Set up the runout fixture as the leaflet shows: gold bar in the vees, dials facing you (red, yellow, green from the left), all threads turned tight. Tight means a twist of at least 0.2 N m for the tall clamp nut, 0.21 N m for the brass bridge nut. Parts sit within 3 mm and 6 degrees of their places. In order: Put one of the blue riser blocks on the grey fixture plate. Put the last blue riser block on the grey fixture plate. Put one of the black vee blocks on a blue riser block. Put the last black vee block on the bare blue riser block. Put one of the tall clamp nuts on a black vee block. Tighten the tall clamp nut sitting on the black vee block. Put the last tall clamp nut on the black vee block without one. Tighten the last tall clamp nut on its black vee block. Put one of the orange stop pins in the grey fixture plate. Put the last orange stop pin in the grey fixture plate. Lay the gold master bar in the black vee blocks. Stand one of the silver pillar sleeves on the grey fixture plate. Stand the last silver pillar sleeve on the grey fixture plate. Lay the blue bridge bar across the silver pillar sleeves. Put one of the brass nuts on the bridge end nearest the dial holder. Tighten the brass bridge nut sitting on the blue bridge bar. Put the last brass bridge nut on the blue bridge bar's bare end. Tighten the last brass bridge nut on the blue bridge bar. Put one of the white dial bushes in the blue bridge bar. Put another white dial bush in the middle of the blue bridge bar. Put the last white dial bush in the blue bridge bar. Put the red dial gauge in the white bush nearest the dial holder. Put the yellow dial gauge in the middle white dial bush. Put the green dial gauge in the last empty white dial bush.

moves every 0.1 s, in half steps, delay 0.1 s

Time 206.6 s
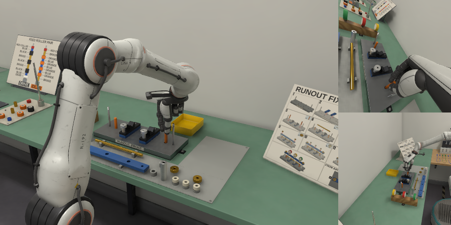C525 R499646525499600504474496596000t521557677i534578678m509578678r486560581l469559573e459545413

R499486498
hold
hold
hold
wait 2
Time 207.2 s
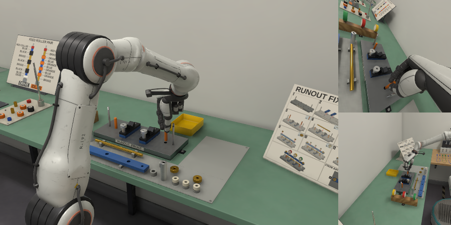C525 R499644525499600504474496596000t521557677i534578678m509578678r486560581l469559573e458545412

R498496496
hold
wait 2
R499500498
R501504497
